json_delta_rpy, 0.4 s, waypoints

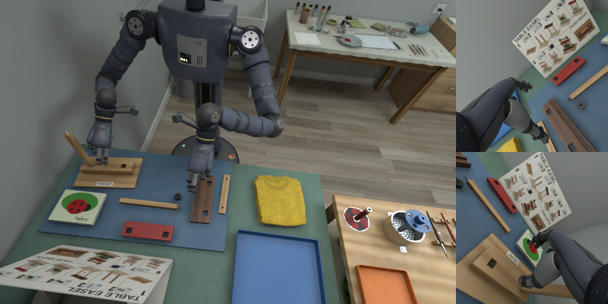R 516 -244 172, 17 -23 -96, 94 32 9, 72, tips 15 4 124, 24 91 125, 6 91 125, -10 40 66, -22 39 60. L 557 152 243, 0 0 -100, -100 0 0, 96, tips 15 12 123, 23 -106 124, 6 -106 125, -10 -40 66, -21 -39 59. Base. Camera 942 306 922, -60 -9 -80, -22 97 6

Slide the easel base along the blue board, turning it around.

{"right": {"position": {"x": -16.3, "y": -13.3, "z": -105.1}, "rotation": {"roll": 13.4, "pitch": 9.5, "yaw": -3.5}, "grip": 0.71, "thumb": {"thumb_x": 0.0, "thumb_y": 0.6, "thumb_z": 0.2}, "index": {"index_x": 0.1, "index_y": -2.5, "index_z": 0.0}, "middle": {"middle_x": 0.2, "middle_y": -3.0, "middle_z": -0.2}, "ring": {"ring_x": 0.0, "ring_y": 0.0, "ring_z": 1.0}, "little": {"little_x": 1.0, "little_y": 0.0, "little_z": 0.0}}, "left": {"position": {"x": 0.2, "y": 0.0, "z": -0.4}, "thumb": {"thumb_x": 0.0, "thumb_y": -0.3, "thumb_z": 0.1}, "index": {"index_x": -0.6, "index_y": -0.1, "index_z": 0.0}, "middle": {"middle_x": -0.5, "middle_y": 0.0, "middle_z": 0.0}, "ring": {"ring_x": -0.1, "ring_y": -0.4, "ring_z": -0.4}, "little": {"little_x": 0.3, "little_y": 0.0, "little_z": 0.0}}, "base": {"forward": 0.1, "left": 0.0, "turn_left": 0.0}}
